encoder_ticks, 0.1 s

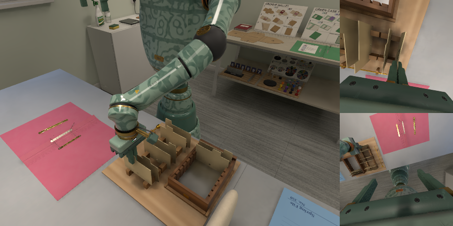R joints 128 17 -98 92 -94 111 -143, 410 -35 1269, 0 0 -100, 0 -100 0, 110. L joints 79 27 -109 56 113 -72 -37, 558 254 860, 0 0 -100, 100 5 0, 1. Torso joints 410. Base. Camera 802 623 1389, -60 -51 -62, -65 76 0
3502,2237,928,3095,983,3309,424,110,2949,2353,804,2685,3335,1230,1632,1,410,0,0,2048

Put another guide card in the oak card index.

3502,2237,927,3095,983,3309,424,110,3035,2405,778,2797,3369,1185,1692,0,410,0,0,2048
